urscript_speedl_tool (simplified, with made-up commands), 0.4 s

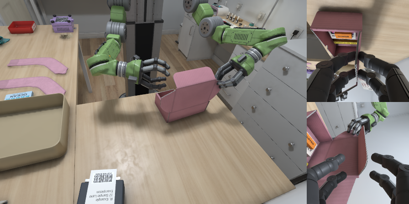R 74 356 492, 100 8 -6, 7 -99 -14, 45, tips 18 -30 146, 18 31 146, -18 30 146, -18 -30 146. L 323 397 525, -65 71 -28, 40 2 -92, 0, tips 18 5 146, 18 -7 147, -18 -7 147, -18 5 145. Base. Camera 566, 6 71 70, 100 -8 0

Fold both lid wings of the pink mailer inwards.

right: speedl(in_tool([-0.043, 0.006, -0.048, 0.15, 0.45, -0.96]), a=5)
right: rq_move(165)
right: set_thumb([0.000, 0.000, 0.000])
right: set_index([0.000, 0.000, 0.000])
right: set_middle([0.000, 0.000, 0.000])
right: set_ring([0.000, 0.000, 0.000])
left: speedl(in_tool([-0.001, 0.000, 0.001, 0.00, 0.00, 0.00]), a=5)
left: rq_move(255)
left: set_thumb([0.000, 0.000, 0.000])
left: set_index([0.000, 0.000, 0.000])
left: set_middle([0.000, 0.000, 0.000])
left: set_ring([0.000, 0.000, 0.000])
set_base([0.000, 0.000, 0.000])
